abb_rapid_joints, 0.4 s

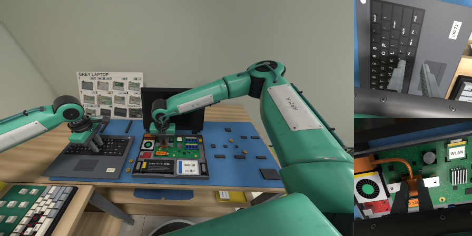R joints 102 22 -111 108 -84 71 -83, 513 -39 846, 1 0 -100, -25 -97 -1, 15. L joints 84 55 -82 115 89 -94 -45, 521 255 896, -1 -1 -100, -97 26 0, 26. Torso joints 542. Base. Camera 137 -18 1341, 73 -17 -66, -23 -97 0
T_ROB_R: MoveAbsJ [102.3,22.3,-111.4,107.7,-84.5,70.5,-83.0], vmax, fine, tool0;
T_ROB_R: g_MoveTo 15.2;
T_ROB_L: MoveAbsJ [84.0,54.9,-81.9,115.0,88.6,-93.8,-45.2], vmax, fine, tool0;
T_ROB_L: g_MoveTo 26.4;
Set_torso [542.2];
Set_base [0.0,0.0,0.0];

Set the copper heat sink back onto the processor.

T_ROB_R: MoveAbsJ [101.6,22.0,-112.0,107.7,-85.8,69.9,-82.4], vmax, fine, tool0;
T_ROB_R: g_MoveTo 0.0;
T_ROB_L: MoveAbsJ [84.0,54.9,-81.9,115.0,88.6,-93.8,-45.3], vmax, fine, tool0;
